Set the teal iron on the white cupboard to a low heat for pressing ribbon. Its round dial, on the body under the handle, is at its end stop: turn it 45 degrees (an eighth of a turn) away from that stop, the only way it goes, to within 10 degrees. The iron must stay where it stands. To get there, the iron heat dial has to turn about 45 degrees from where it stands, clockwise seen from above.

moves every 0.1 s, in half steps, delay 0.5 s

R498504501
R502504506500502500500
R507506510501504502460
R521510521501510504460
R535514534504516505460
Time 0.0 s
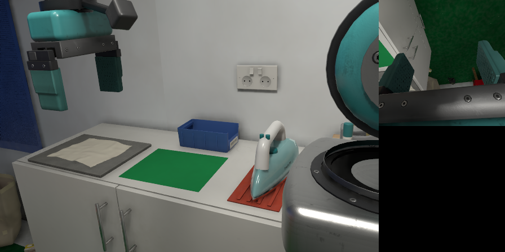C518 R463524361500600500452500412094e514427330

R551518548504522507460
R562522557503528510460
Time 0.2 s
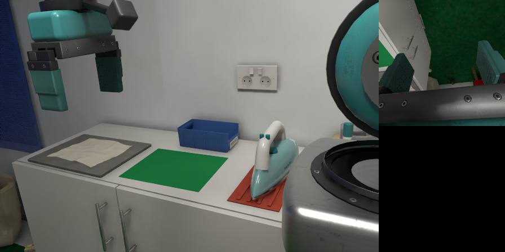C518 R463524361500600500452500412094e514427330

R571526567503532510474
R579530573503536512500
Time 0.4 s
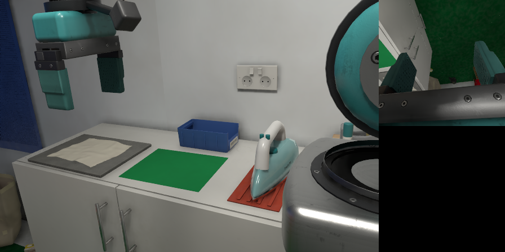C518 R464524362499600500451500413075e515427330

R588532581502538514500
R590532582502540516500
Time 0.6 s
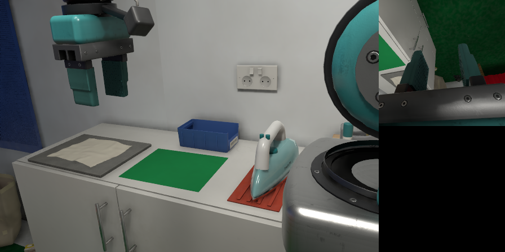C518 R469525366497600502445500417036e517427331

R591534584502540516500
R590536582500540515500
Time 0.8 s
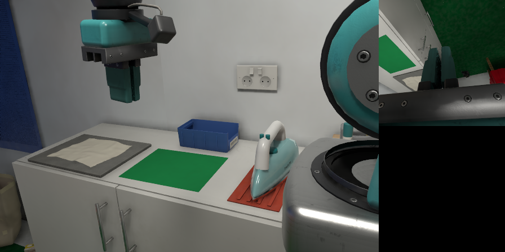C518 R476527372493600503436498423000e520426332

R589538587499540517500
R587538585499540517500
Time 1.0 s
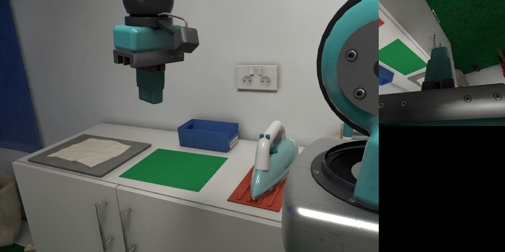C518 R485530380489599505427496432000e523426335

R589540585499540517500
R587542585497540518500
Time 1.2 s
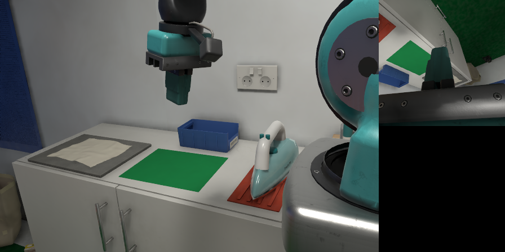C518 R495533388484598508418491443000e526427339

R587542585495538518500
R587544587495538518500
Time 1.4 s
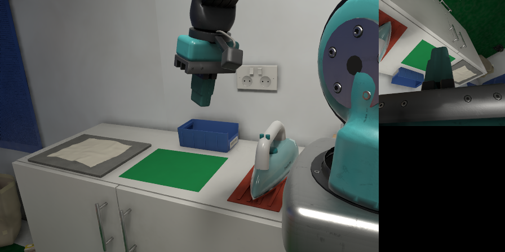C518 R505537397480597510411486456000e530428345

R583546585495538518500
R581550585493538521500
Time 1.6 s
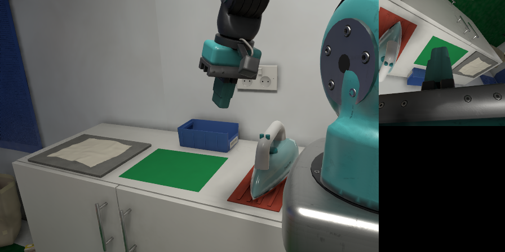C518 R514541405475596513407480469000e534431352

R577554586492536521500
R574558585492536521500
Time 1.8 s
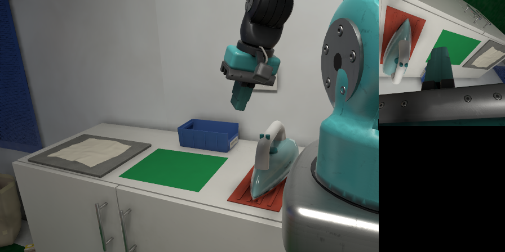C518 R524545414471594516405473483000e540435360

R567562581491534519500
R560566579491532519500
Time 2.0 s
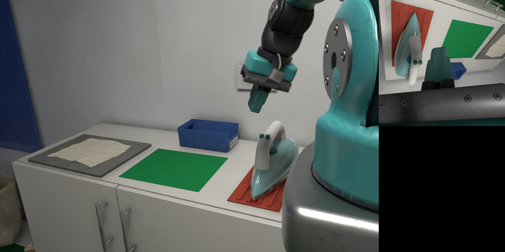C518 R533549423466592518406467496000e547440368

R543568569494524514500
R532570560495518512500
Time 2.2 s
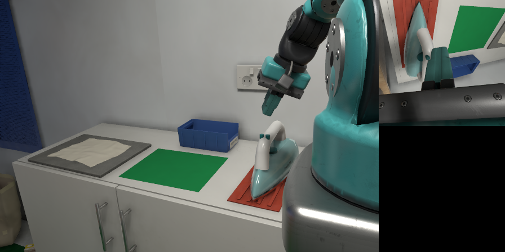C518 R542554431462590520409459510000e554447374

R513564546498510507500
R502558535499506502500
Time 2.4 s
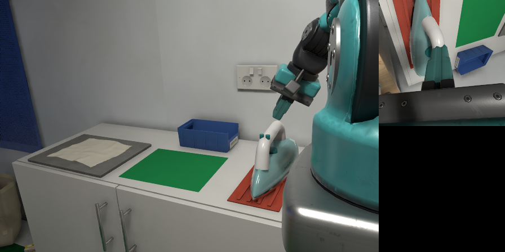C518 R550560440458588522415453523000e561456381

R492546523
R491532511500502500500
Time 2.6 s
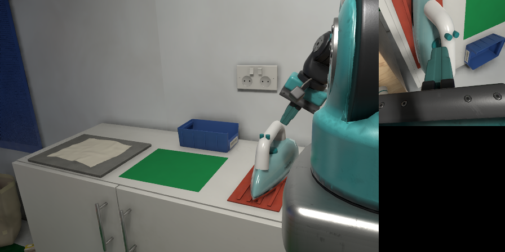C518 R556567447454586524421449533000e568466386

R491518505
R495508504
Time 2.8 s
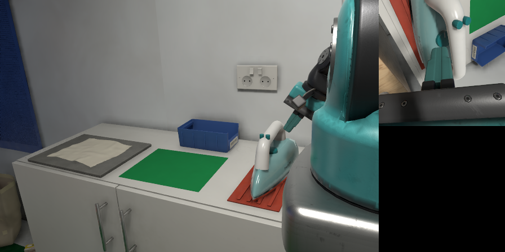C518 R560574453453584525425446539000e572476390

hold
hold
